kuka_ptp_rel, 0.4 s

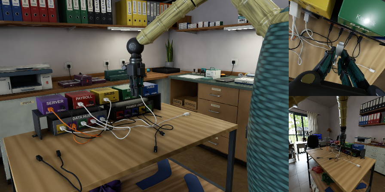R joints 143 25 13 97 -36 -53 34, 773 -333 163, 0 0 -100, -28 -96 0, 17. Torso joints 608. Base. Camera 132 565 398, 54 -81 -23, -84 -55 -2

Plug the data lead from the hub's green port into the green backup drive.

PTP_REL {A1 -3.80, A2 -0.92, A3 0.17, A4 -5.01, A5 1.69, A6 -0.09, A7 0.71}
GRIP(0.0)
